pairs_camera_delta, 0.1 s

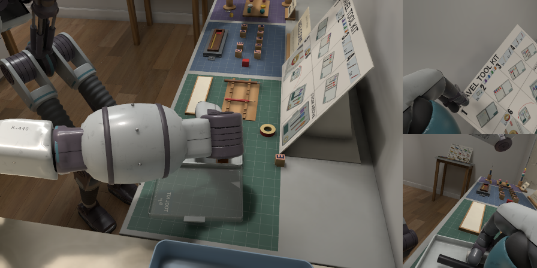R -19 11 942, -28 50 82, 20 -81 56, 0, tips 24 44 133, 27 69 135, 9 55 81. L 223 -511 982, 3 75 66, -78 -39 48, 119, tips 21 14 152, 30 -130 154, 6 -130 154. Camera 643, -3 -75 -66

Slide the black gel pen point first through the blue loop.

R: position x=+6 y=+0 z=-1 rotation rx=-0.1 ry=+0.0 rz=+0.0 thumb thumb_x=+0 thumb_y=+3 thumb_z=-1 index index_x=+0 index_y=-3 index_z=-1 middle middle_x=+0 middle_y=+0 middle_z=+0 | L: position x=+0 y=+0 z=+0
